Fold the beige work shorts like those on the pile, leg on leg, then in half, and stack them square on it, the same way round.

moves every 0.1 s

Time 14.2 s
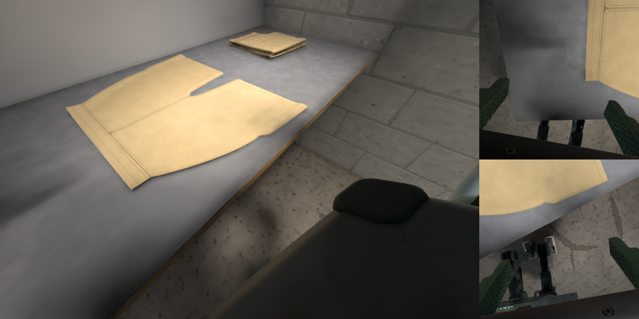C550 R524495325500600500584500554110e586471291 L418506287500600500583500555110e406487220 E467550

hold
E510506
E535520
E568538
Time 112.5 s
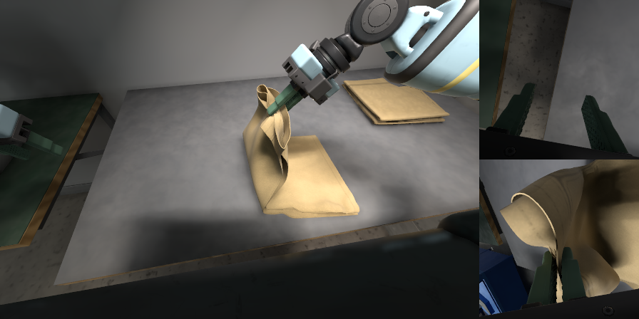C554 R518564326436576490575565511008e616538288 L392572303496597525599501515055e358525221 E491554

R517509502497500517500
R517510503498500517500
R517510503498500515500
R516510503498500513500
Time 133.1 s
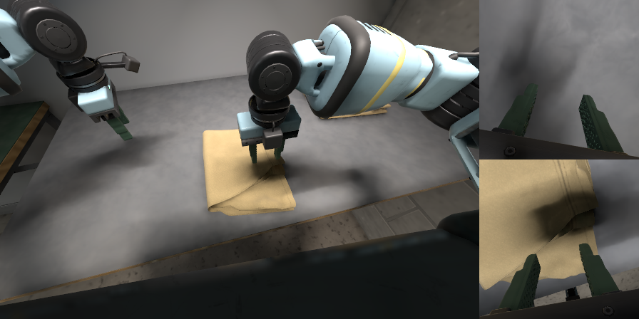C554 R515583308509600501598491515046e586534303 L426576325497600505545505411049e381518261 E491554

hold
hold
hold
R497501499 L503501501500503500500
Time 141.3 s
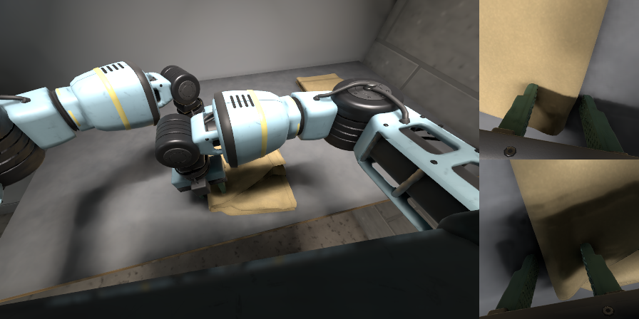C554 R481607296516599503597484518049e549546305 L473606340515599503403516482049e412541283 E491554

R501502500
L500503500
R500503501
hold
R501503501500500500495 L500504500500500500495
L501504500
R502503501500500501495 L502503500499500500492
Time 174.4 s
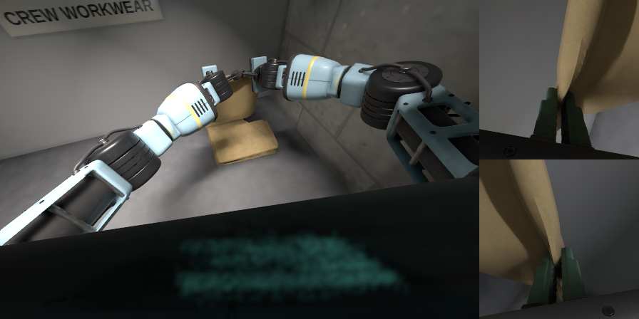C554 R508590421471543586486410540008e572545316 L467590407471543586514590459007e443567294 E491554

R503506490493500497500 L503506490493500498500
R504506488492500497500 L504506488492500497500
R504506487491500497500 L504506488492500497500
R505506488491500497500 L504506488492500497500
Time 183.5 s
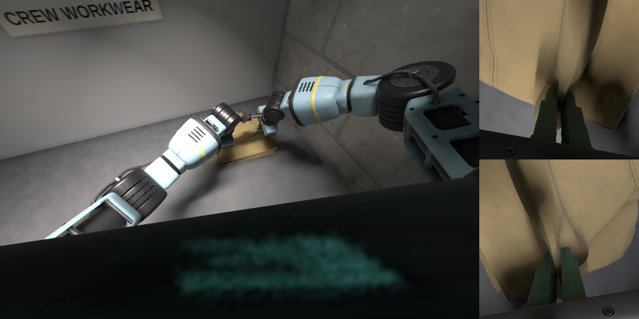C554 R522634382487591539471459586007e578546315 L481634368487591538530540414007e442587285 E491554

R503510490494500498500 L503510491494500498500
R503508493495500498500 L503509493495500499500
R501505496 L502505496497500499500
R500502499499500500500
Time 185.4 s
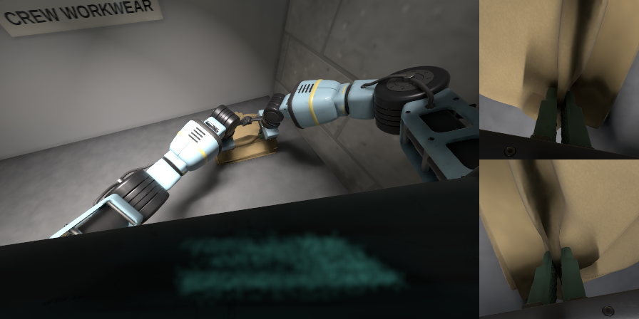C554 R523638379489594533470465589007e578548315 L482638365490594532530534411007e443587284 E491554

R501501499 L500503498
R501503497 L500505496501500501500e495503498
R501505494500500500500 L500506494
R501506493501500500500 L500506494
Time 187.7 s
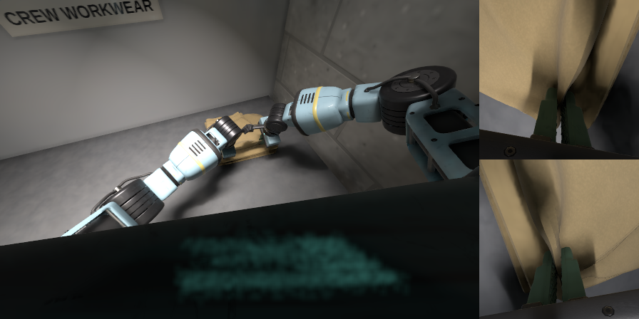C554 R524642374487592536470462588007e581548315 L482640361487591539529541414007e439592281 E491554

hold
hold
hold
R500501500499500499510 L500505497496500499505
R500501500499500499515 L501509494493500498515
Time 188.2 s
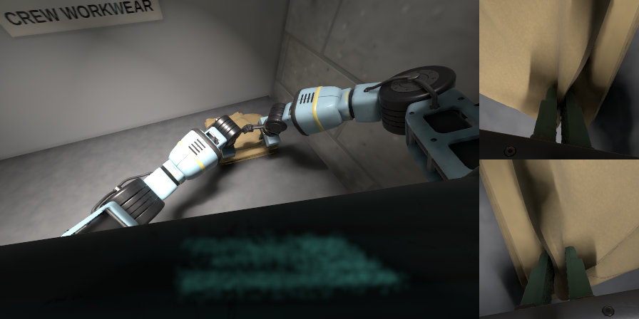C554 R524642374488593535470463588022e581548315 L482641361488592536529538412015e439592281 E491554

R500499499497500499500 L501507493493500498500
R500497496496500499510 L501500495494500499510
R501496495495500498500 L502498495494500498500
R502498495494500498509 L502498495494500498510
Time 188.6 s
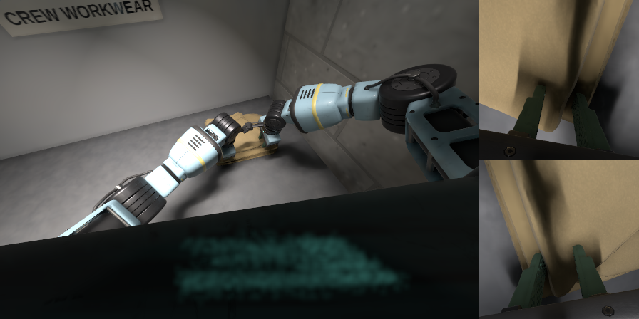C554 R524641373490595530469469590039e580547315 L483641358491596527530529409038e441591282 E491554

R502498495493500498500 L502498495493500498500
R502499494493500498505 L503498495493500498504
R501499495494500498500 L502498495494500498500
R501500496495500498500 L501499496496500498500
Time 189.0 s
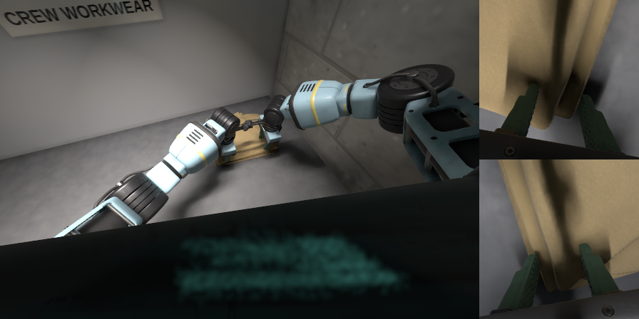C554 R525640371493598521469478592046e579547315 L484640356493598519531520407046e442589283 E491554

L500500498498500499500
R500500499
R500500500
hold
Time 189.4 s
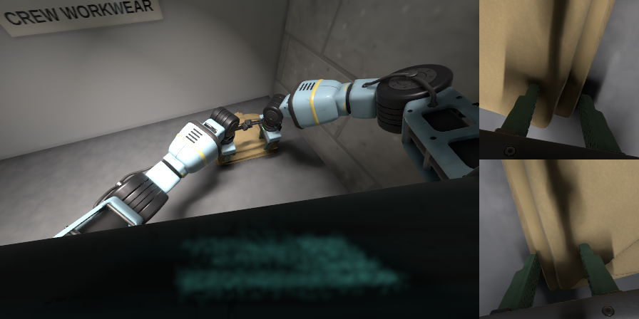C554 R525640370494598519469480593046e579547315 L484640356494598518531519407046e442589283 E491554

hold
hold
R500495501499500500503 L500495501499500500503
R500489502499500500505 L499489502499500500506
R500483503 L499483503
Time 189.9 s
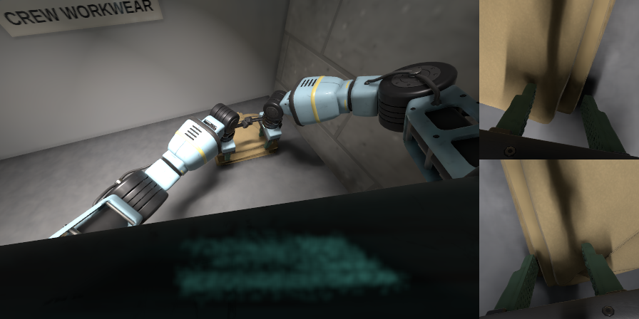C554 R525636371494598519469480593051e579546315 L484637356494598517531518407052e442588284 E491554

R499482502499500500504 L499481503499499500504
R499479502498500499500e499487501 L499478504
R498477503498500499505e498485501 L499477504499500499504
R498476503e499487500 L499476504
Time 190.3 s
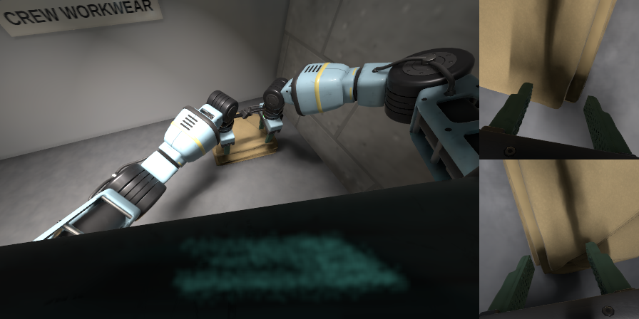C554 R525627372495598517469483593060e579541315 L483627358495599516532517407060e442584286 E491554

R498475504499500500504e500488499 L499475504498500500504
R499475504498500500500 L499474504
R500478503498500499503 L499477504499500500504
R499479503 L499478504499500499500
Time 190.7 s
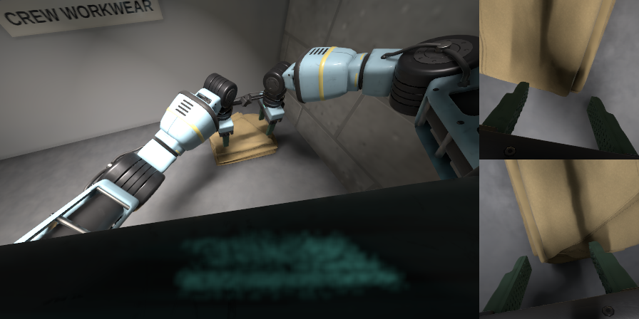C554 R524616374495599515469485594067e579536315 L483617360495599514532515406068e442578289 E491554

R498479503499500500500 L499479503
R499483502 L499483503
R500486502499500500500 L500487502499500500500
R500493501 L500492502
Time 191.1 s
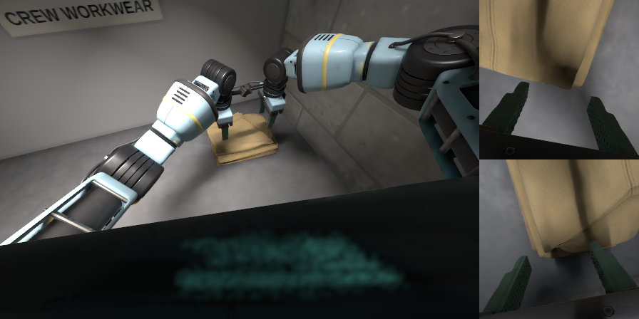C554 R524609375495599513469486594067e579533315 L483610361495599513532513406068e443574291 E491554

R500498501499500500503 L500498501500500500503
L499500500
hold
hold
hold
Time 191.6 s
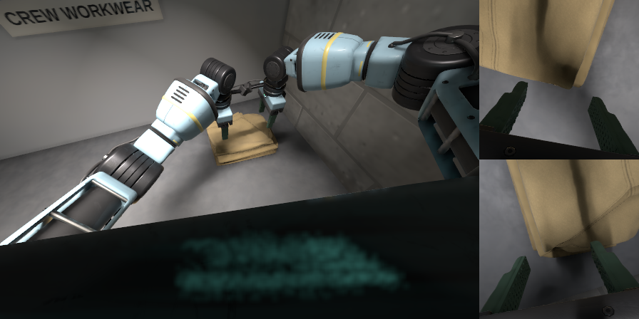C554 R524609375495599513469487594070e579533315 L482609361495599513532514406071e443574292 E491554

R499499495500500499503 L499505501499500500495
R499496490499501499508 L498509501499500500489
R498494487498502499500e504490498 L497511501499500499500
R498493484498502500505e504489498 L497513501499500499492
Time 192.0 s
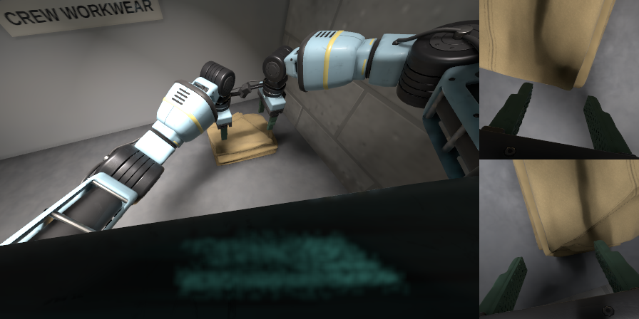C554 R523608371496599511470488595078e580531315 L482612361496599512532512406060e443574291 E491554

R497492482498502499500 L496516502498500500500
R497490481498503499507 L496515503498500500492
R497492479497503499500 L495518502498500499500
R497491479497503499506 L495519502498500499491
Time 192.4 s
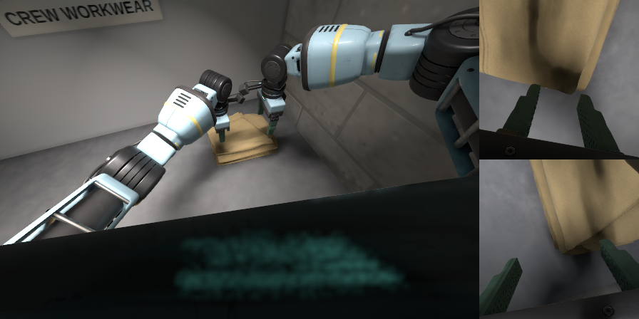C554 R522604363498600508474491596090e582527314 L480620362497600509532509406044e444575291 E491554

R497489479497502499500 L495518502498500499500
R497490478497502499506 L496517502498500499492
R497490479497503500500e503489497 L496517502
R497491480497503500504 L496516502499500500493
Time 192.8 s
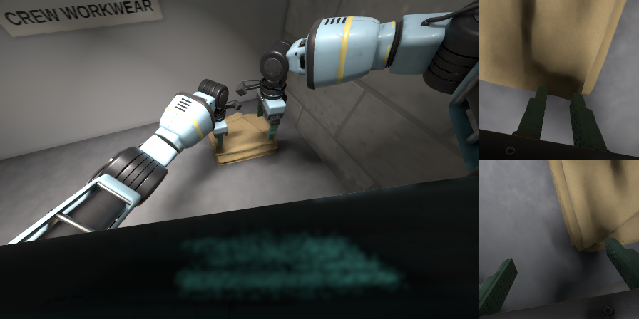C554 R521600354499600505477495597102e584523312 L478627363498600506532506405027e445575291 E491554

R497492482497502499500 L495516502498500500500
R497493483497502499504 L496514502498500499496
R497494486498502499500 L497511502
R498495489 L498509501
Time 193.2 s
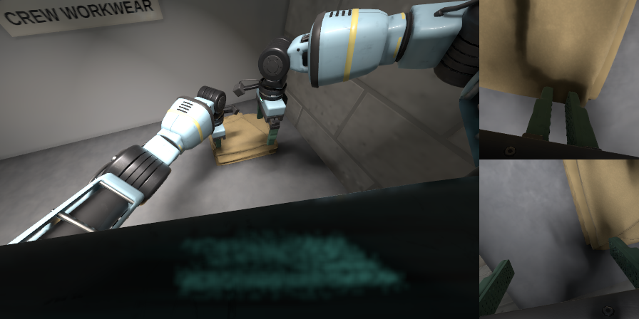C554 R519597346500600501481499598110e585520311 L476633364499600503532504405016e447574291 E491554

R499497494499501500500 L499506500
R500499498
hold
hold
L499500500
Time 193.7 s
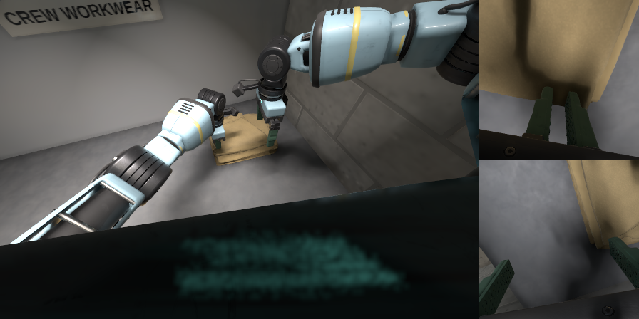C554 R519596345500600500482500598110e585519311 L476635364499600503532504405016e447574291 E491554

L499502500
L500504500499500500500
L500505500
L500504500
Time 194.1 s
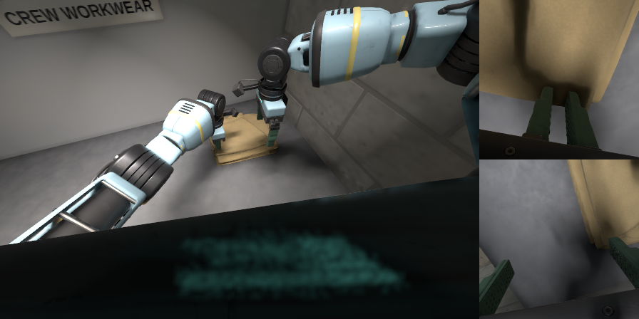C554 R519596345500600500482500598110e585519311 L476636364499600503532503405016e449573291 E491554

L500505500
L500505500
L500504500
L500505500
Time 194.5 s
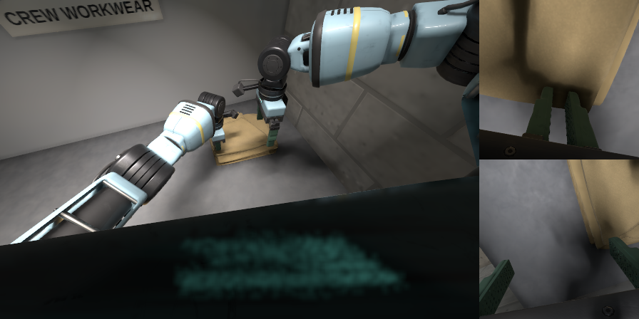C554 R519596345500600500482500598110e585519311 L476638364499600503532503405016e449573291 E491554

L500505500
L500505500
L500504500
L500505500
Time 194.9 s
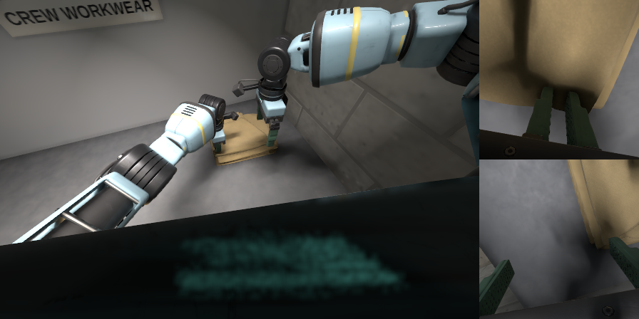C554 R519596345500600500482500598110e585519311 L476640364499600503532503405016e450573291 E491554

L499506500
L500506500
L500506500
L500500500
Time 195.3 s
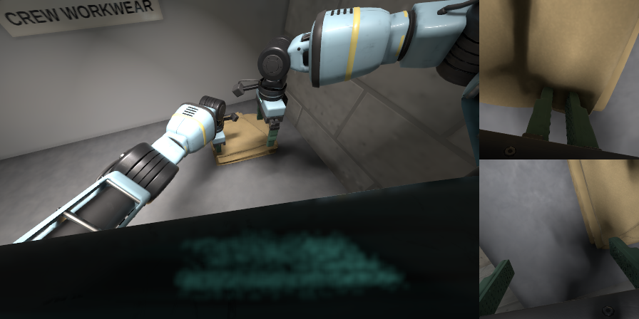C554 R519596345500600500482500598110e585519311 L476642364499600502532503405016e452572291 E491554

hold
L499501501
hold
hold
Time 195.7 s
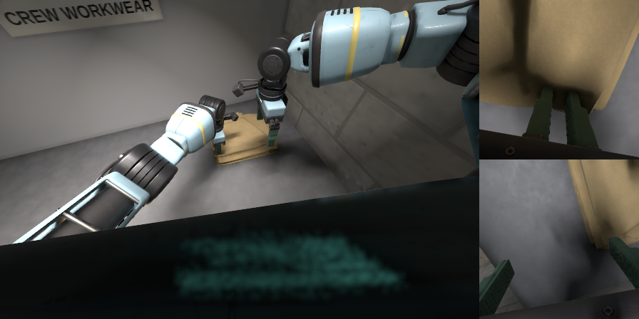C554 R519596345500600500482500598110e585519311 L476641364499600502532503405016e451573291 E491554

hold
L500494500501500500500
L500487500501500500503
L499483499
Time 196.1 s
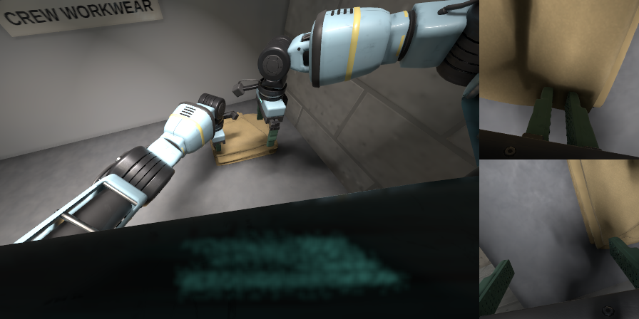C554 R519596345500600500482500598110e585519311 L476638364499600503532504405019e448575290 E491554

L499480499500500499504
L498478498
L498477496500500500512
L496476493500499500500
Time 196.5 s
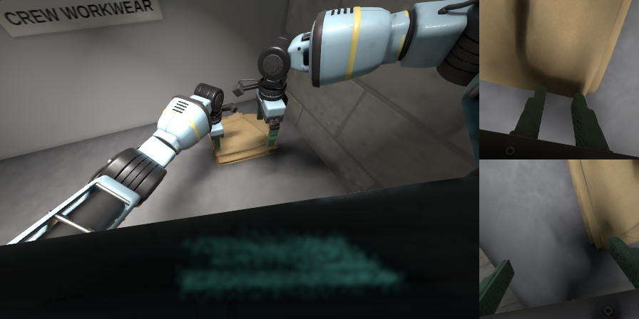C554 R519596345500600500482500598110e585519311 L475629363499600504532504405035e443576290 E491554

L494476489500498500518
L490476485500498500500
L488476482500497500520
L487476480499496500500
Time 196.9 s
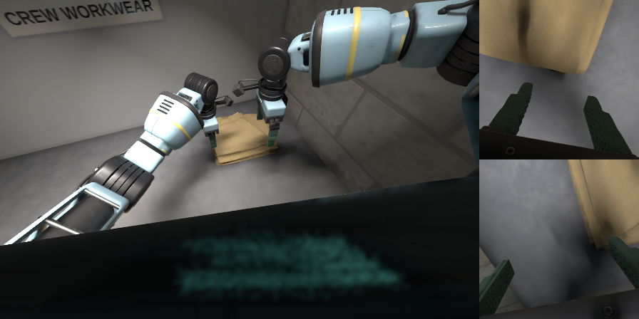C554 R519596345500600500482500598110e585519311 L471618357499600504535504406067e435581288 E491554

L487478479499496500513e477505495
L487480479499497500500e472500497
L487482479500497500509e469496497
L487484478500496500500e469494497
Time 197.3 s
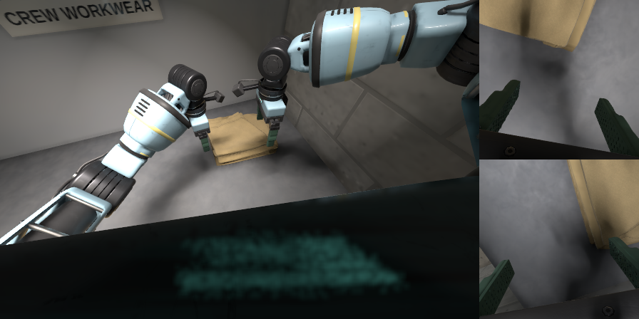C554 R519596345500600500482500598110e585519311 L465609348499600504540504408089e423582287 E491554

L487484477499496500508e469492497
L488486477499497500500e470491497
L488487477499497500506e470489496
L488488478499496499500e472489494
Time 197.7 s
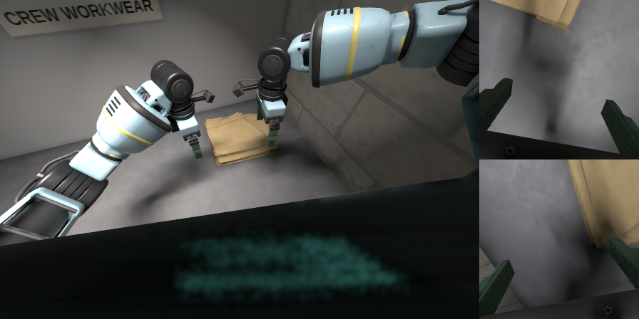C554 R519596345500600500482500598110e585519311 L460603337498600504545505411103e410578285 E491554

L488490478499496499504e475491494
L490493479499497500500e477491494
L491494481499497500500e479490494
L492494484500498500500e481489494
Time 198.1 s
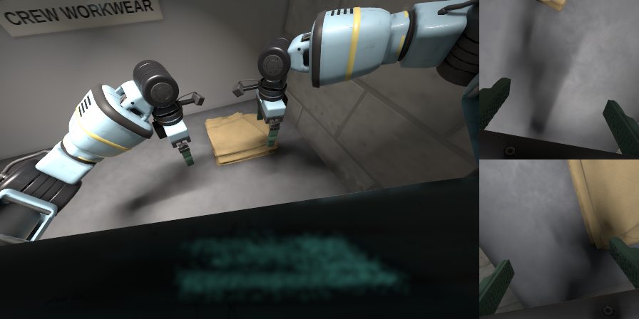C554 R519596345500600500482500598110e585519311 L455599328498600504549504413107e400574282 E491554

L493497486500498500500e483490494
L495499491e489493497
hold
hold
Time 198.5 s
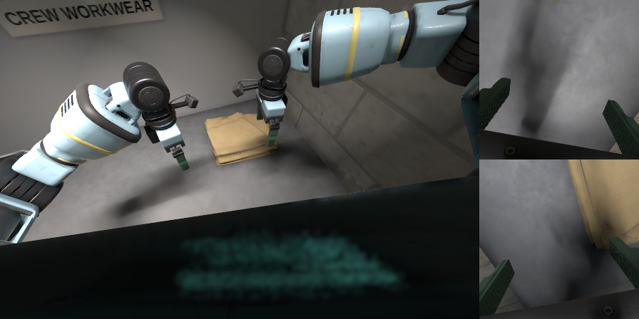C554 R519596345500600500482500598110e585519311 L453599324498600504551504414107e395571281 E491554

hold
hold
hold
hold
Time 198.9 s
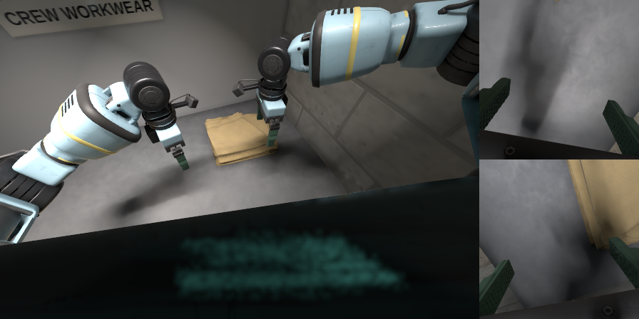C554 R519596345500600500482500598110e585519311 L453598324498600504551504414107e395571281 E491554

hold
hold
hold
hold
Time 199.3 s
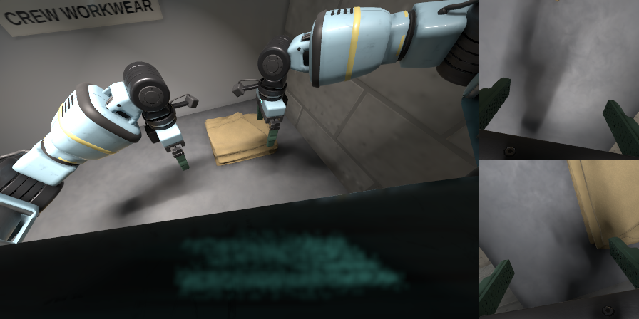C554 R519596345500600500482500598110e585519311 L453598324498600504551504414107e395571281 E491554

done
